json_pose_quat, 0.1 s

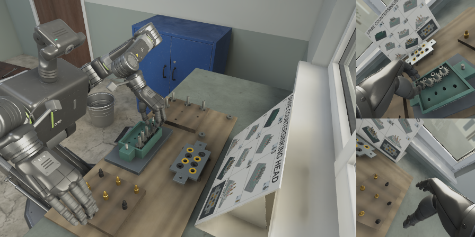R 550 -353 165, 0 0 -100, 100 -1 0, 96, tips 15 -12 123, 21 106 124, 4 106 125, -13 107 122, -28 104 102. L 528 39 98, 3 0 -100, -100 1 -3, 19, tips 15 -29 124, 23 -64 125, 6 -63 125, -10 -40 66, -22 -39 59. Base. Camera 875 -550 633, -31 74 -60, 91 42 5
{"right": {"position": [0.550, -0.353, 0.165], "rotation": [0.000, -0.710, -0.705, -0.001], "gripper": 0.096, "thumb": [0.015, -0.012, 0.123], "index": [0.021, 0.106, 0.124], "middle": [0.004, 0.106, 0.125], "ring": [-0.013, 0.107, 0.122], "little": [-0.028, 0.104, 0.102]}, "left": {"position": [0.528, 0.039, 0.098], "rotation": [0.008, -0.703, 0.711, -0.011], "gripper": 0.019, "thumb": [0.015, -0.029, 0.124], "index": [0.023, -0.064, 0.125], "middle": [0.006, -0.063, 0.125], "ring": [-0.010, -0.040, 0.066], "little": [-0.022, -0.039, 0.059]}, "base": [0.000, 0.000, 0.000]}

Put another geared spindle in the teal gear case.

{"right": {"position": [0.549, -0.354, 0.166]}, "left": {"position": [0.525, 0.047, 0.119], "rotation": [0.009, -0.703, 0.711, -0.011], "middle": [0.006, -0.064, 0.125], "ring": [-0.010, -0.040, 0.065], "little": [-0.021, -0.039, 0.059]}}
